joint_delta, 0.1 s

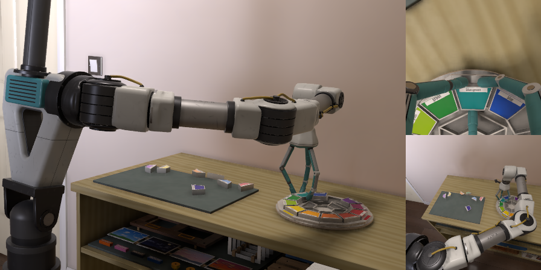R joints 90 58 -78 65 -97 94 -116, 640 -443 30, 0 0 -100, 54 -84 1, 35, tips 0 -16 200, 12 7 200, -37 20 200. Torso joints 257. Base. Camera -776 -1072 494, 80 56 -19, 58 -81 4

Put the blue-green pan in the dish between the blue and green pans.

R500500500500500500500511t500496499i504502499m492505500 B500500500
